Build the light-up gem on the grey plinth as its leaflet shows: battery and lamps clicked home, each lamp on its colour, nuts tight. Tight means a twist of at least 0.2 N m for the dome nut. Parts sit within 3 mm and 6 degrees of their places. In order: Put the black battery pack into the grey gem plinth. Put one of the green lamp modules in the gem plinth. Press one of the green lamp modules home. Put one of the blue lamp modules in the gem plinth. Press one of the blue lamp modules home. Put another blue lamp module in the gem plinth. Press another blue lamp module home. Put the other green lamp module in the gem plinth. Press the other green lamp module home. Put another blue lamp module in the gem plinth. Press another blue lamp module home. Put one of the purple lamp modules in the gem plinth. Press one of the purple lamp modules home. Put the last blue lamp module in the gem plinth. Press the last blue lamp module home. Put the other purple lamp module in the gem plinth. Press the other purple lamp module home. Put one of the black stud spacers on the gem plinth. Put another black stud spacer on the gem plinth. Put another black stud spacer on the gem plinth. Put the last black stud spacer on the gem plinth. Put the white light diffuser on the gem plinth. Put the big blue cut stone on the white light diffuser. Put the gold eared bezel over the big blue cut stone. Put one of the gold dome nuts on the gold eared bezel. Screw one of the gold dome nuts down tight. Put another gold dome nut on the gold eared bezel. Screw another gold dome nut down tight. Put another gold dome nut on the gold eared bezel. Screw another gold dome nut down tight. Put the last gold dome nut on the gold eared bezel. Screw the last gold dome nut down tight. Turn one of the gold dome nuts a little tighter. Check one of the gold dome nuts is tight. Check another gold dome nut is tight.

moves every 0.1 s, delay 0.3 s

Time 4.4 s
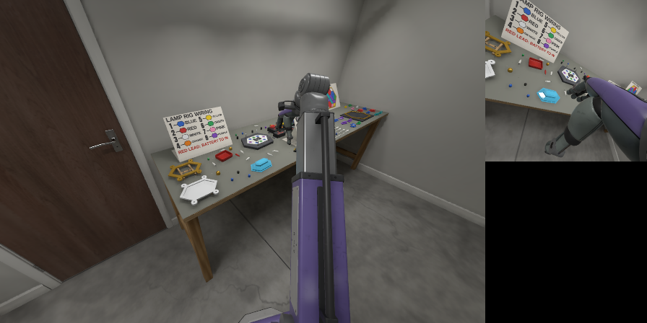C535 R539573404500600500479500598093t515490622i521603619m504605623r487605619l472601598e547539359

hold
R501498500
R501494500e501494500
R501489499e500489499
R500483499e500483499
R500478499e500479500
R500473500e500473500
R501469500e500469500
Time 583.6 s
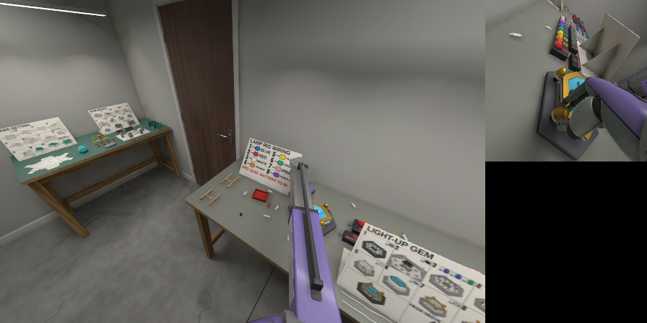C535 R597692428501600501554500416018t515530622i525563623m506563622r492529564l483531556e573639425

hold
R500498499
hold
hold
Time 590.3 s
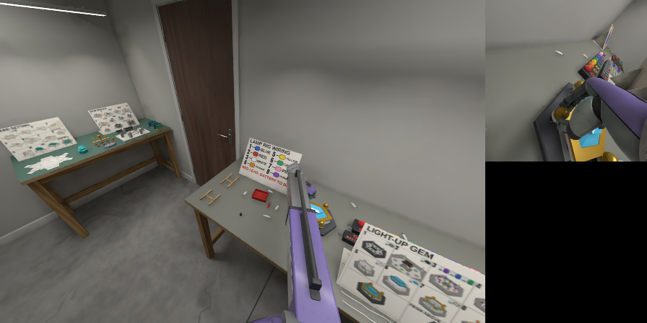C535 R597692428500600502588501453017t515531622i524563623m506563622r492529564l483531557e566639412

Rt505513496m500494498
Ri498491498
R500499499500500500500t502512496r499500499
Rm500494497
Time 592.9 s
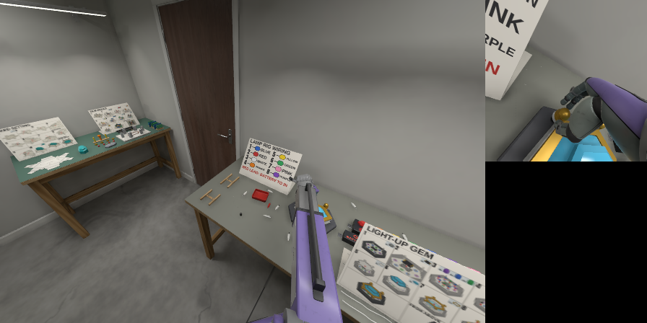C535 R597691429500600500579500561031t515525622i524571623m506571623r491530574l482532568e570638385

Rt500510500i500492500m500490500
Rt500510501i500490500m500495500
Rt500504499i500497500m500497499
Rt502517492i499496498m500490494r500499496l501499497
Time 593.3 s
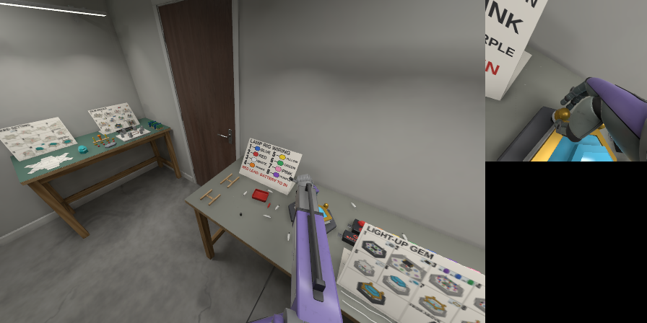C535 R597691429500600500579500561026t515527622i524569623m506567623r491532578l482532570e571638385

Rt504530484i498490496m499482491
Rt504533482i498487495m499481490r500499496l502499496
Rt504530485m499481492r500499496l502500496
R500498499500501500500t504531484m499480491r500499496l502500496
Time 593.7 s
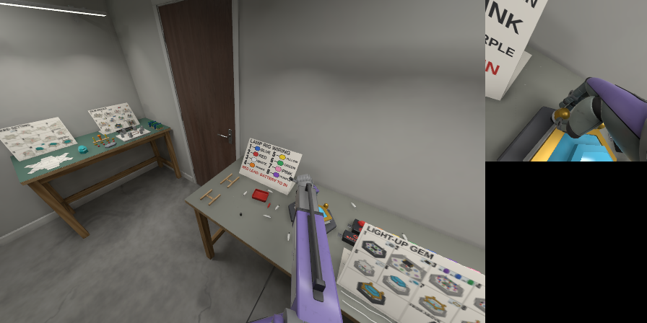C535 R597691429500600500579500561018t515531622i524563623m506565623r491532578l482532570e571638385

R500498499500511500500t504533483i498488496m499479491r500499496l501499496
R500498499500528500500r500499496l501499496
R501498499500542500500m500478490r500499496l501500496
R501499499500548500500t506532483r500499496l501500497
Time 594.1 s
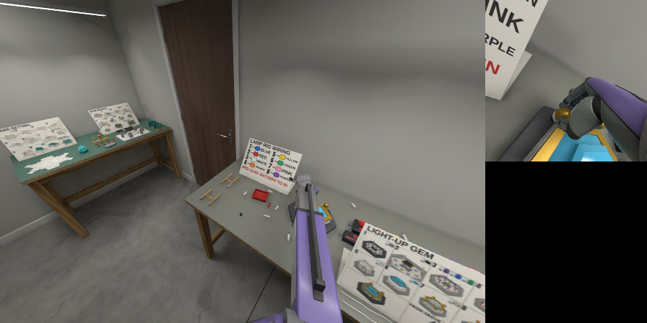C535 R597691429500600501579500561015t515532621i524561622m506564623r492530573l483531564e570638385

R501498498500549501500m501476488r500499496l500500497
R501498499499550501500m506480490r500500496
R501498498499551501500
R500498498499551500500t512531484i496488496r500500497
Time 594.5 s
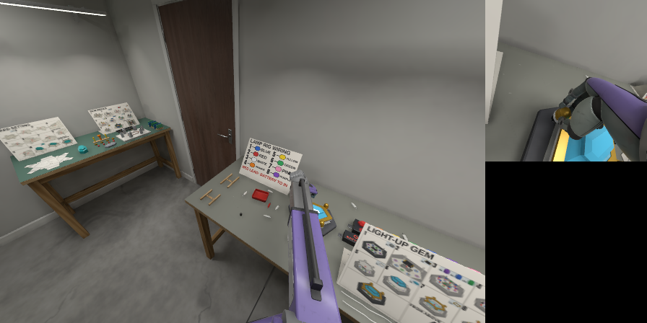C535 R597691429500600501598500519012t511534621i524560621m499562623r492529568l483531559e565639395

R499498499500550500500
R499498501499550501500t516531483i496485495m494477488r500500497
R499498500499540501500t519531484m493476488
R498498499499523502500t521531484i497485495m495474487
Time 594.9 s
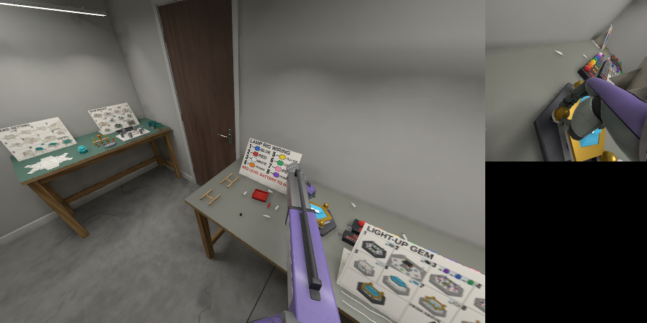C535 R597691429500600501592500462015t508534620i525562622m511565623r492529566l483530557e566639413

Rt521529485i496481494m502477489
Ri496477492
hold
Rt513522490i498478494m500492496r500500499l501500500
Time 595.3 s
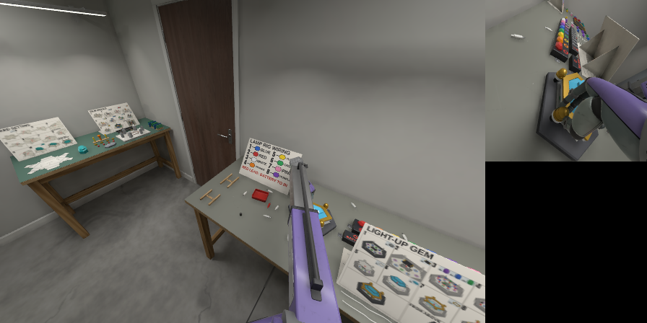C535 R597691429501600500555500416009t506538618i524564622m505562622r492529564l483530557e573639425

R503501503501499500500t504507497i500492498m500501500l501500500
R503501503501498500500t499499500i501499500m500506502r499500500l500500501
R504501503501496500500i501500500m500506502r499500500l500500501
R504501503501491500500t500499500m500506502r499500500
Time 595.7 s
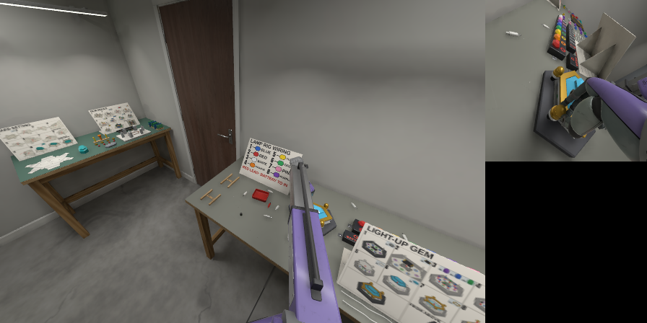C535 R597691428500600500554500416005t510539619i521567623m505551619r492529564l483530557e573638426

R504501502501474500500t501499500i500499500r500500499
R504502502501454500500t501496500i499501499m500508502
R504501502501442499500t503489501i500506499m501515503r500500503l500500503
R504501502501438499500t504489502i500507499m501522505r500499505l500500505
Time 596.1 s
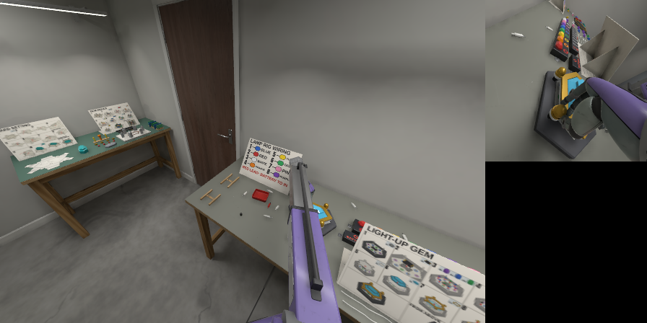C535 R597691429500600500560500420009t508538619i523569624m505554619r492528564l482530557e573638425

R504500503501438499500t504491502i501504499m501525505r499501509l500501509
R503502502500437500500t503495502i501500500m503521504r500501506l500501508
R500500500501438500500t502498501i501496500m502503500r500501504l500501503
R499498498502442499500t502499501m501494500r500501503l500501502
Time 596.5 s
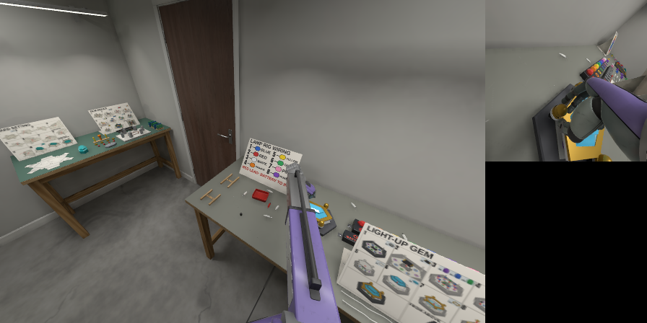C535 R597691429500600500598500480029t512528620i523576623m505568622r492528568l482530560e565638409

R499498499502461499500i500496500m500491499r500501503l501501502
R500498499502482499500i500497500r499502504l500501505
hold
R500499499501499500500
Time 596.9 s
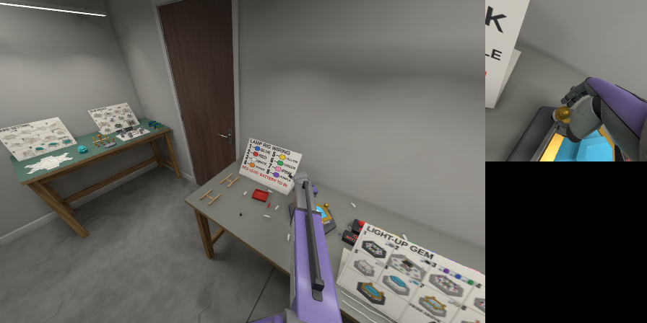C535 R597691429500600499584501554034t514525622i524573623m507574623r492530574l482531566e568638389

hold
hold
Rt500503500i500498500m500497500
Rt500507500i500495500m500494500
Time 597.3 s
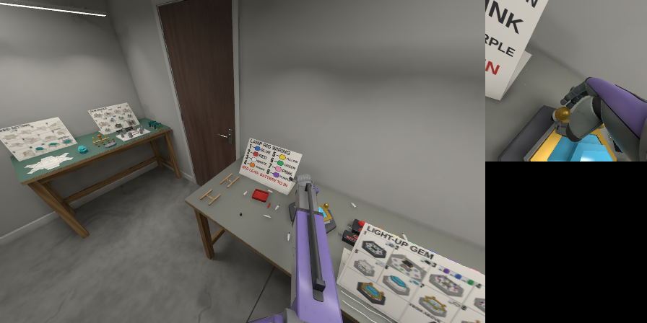C535 R597691429500600500579500561031t515524622i524571623m507571623r491531578l482532570e570638385

Rt500510500i500492500m500491500
Rt500510500i500490499m500501500
Rt500505500i500496500
Rt501507497i499498500m499493498r500500499
Rt502518492i498494498m499485495r500499496l501500497
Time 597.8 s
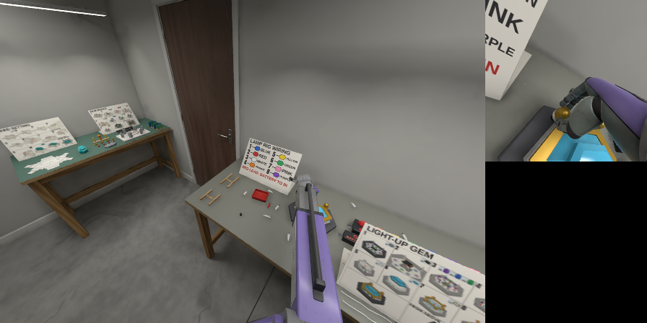C535 R597691429500600500579500561020t515531623i524565623m507568624r491531578l482532570e570638385

Rt503521490i498490497m499483494l502499496
Rt503524489i498489497m499483494r500499496
R500499499500502500500r500499496l502500496
R500499499500511500500r500499496l502500496
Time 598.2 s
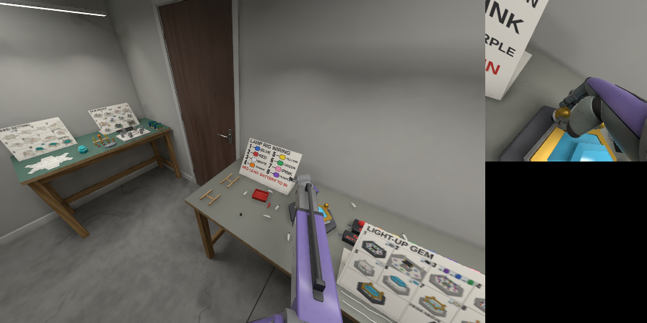C535 R597691429500600500579500561017t515533622i524563623m506567623r491531577l482532568e570638385

R500499499500527501500t501524489i498489497m500483493r500499496
R501499499500541501500r500499496l501499496
R501499498500548500500t503527487i498488496m500480492r500499496l500499496
R501499497499550500500t506530485i497488496m499478490r500499496
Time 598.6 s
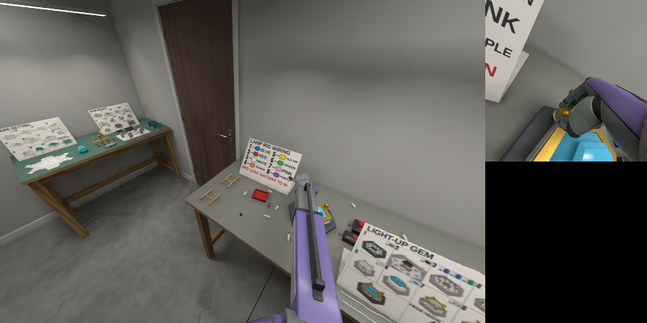C535 R597691429500600500582500557015t516534621i524562623m506567623r491530573l483531564e569638386

R501499496499551500500t509531483i497488496m498476489r500499496l500500498
R500499496499551501500t512531483r500500496l500501498
R500499495499552501500i497489496m496474488r500500496
R499499494499552501500
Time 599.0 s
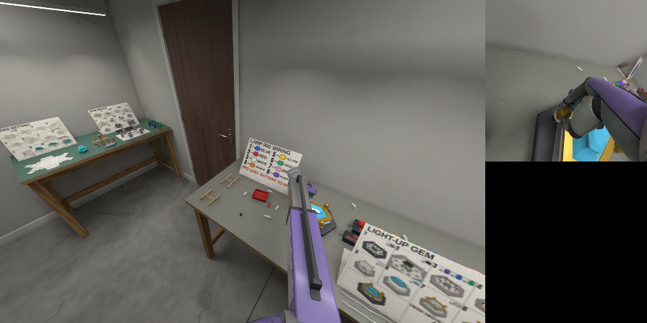C535 R597691429500600501600500504014t509535621i525560622m509569624r492529569l483530559e564638399

R499498493498552501500t518530483i497493497m493472487r500500497
R498498494498542501500t522531483
R497498494499524501500t507530483i499496498m493478490
Rt499522487i499491497m498478490r500501498
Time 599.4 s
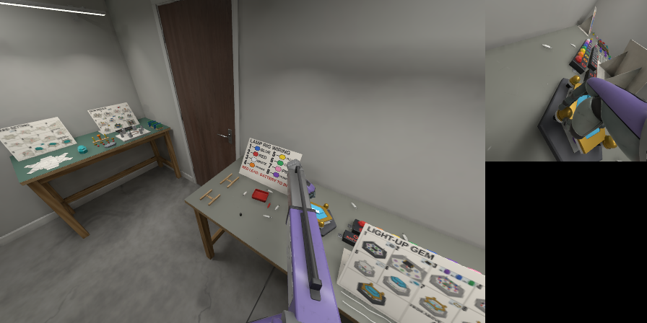C535 R597691430501600502576501435010t507536620i523555620m513569624r492528565l483531556e567638417

R494499500t497514492i498486496
hold
Rt498514492i497484495m500481492
Rm501482492
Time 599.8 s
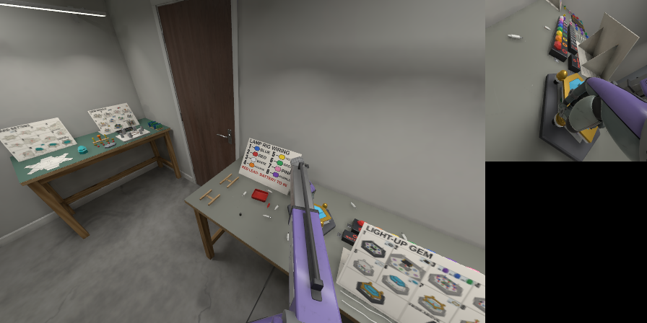C535 R598691429501600501554500416000t522552614i523559622m505562622r492529564l483531556e573639425

R494500501500499501500t496503498i499491497m501488495r500500503l501499504
Rt494484505i501504500m501502499r500499506l501499507
R494500502500499501500t493471507i501512501m500510500r499502508l500500510
R494500502500499501500t492468508m500511500r499501506l499502511
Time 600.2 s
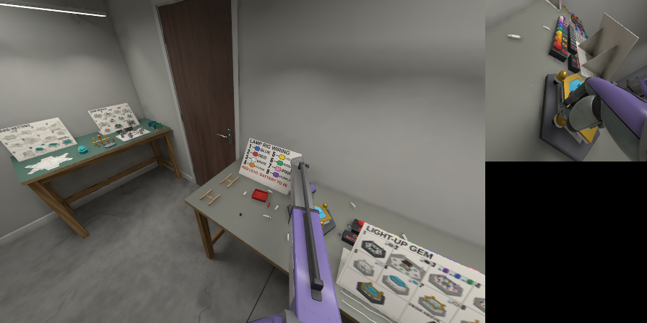C535 R598691429501600501554500416000t522552615i522560622m506562623r492529564l483531556e573639425

R495501500500497501500t489465507m500510500
R498501499500491500500t492479502i500503500m500503500r500501503
R500499499500472500500t499497500r500501503
R500499499500453500500t501505500l500501502
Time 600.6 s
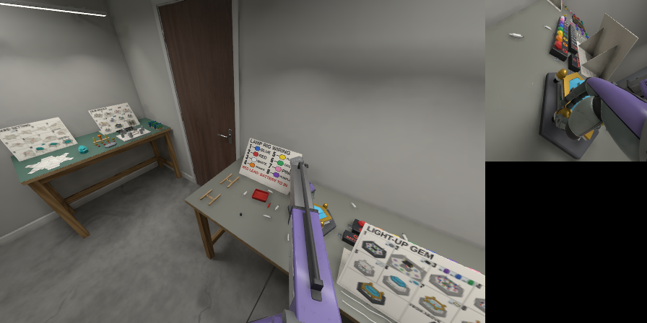C535 R597691429500600500555500416029t517528621i523571623m506572623r491530575l483531566e573638426

R500499498501442500500t502507500m500499500
R500499498501440499500
R500498499501439499500
R499499499501439499500
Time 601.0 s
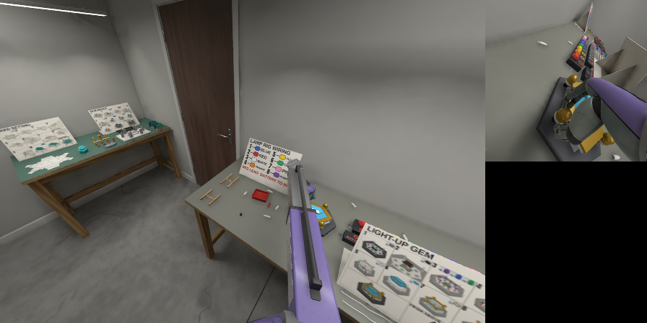C535 R597691429499600500584501446038t514520622i523573623m506573623r491531578l482532570e568639419

R500499498501439499500
R500499498501445499500
R501498499502464499500
hold
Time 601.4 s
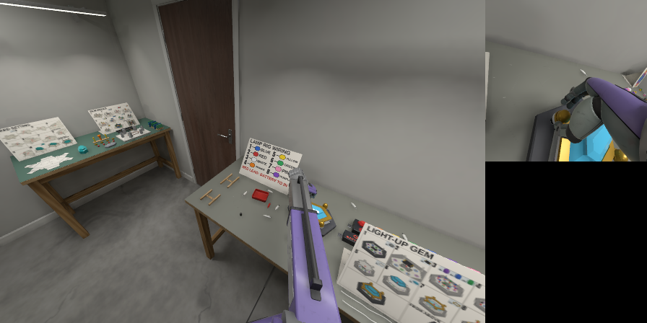C535 R597691429499600499597501523036t515522622i523573623m506573623r491531578l482532570e565638398

hold
R500499499
R500499499500500500500
hold
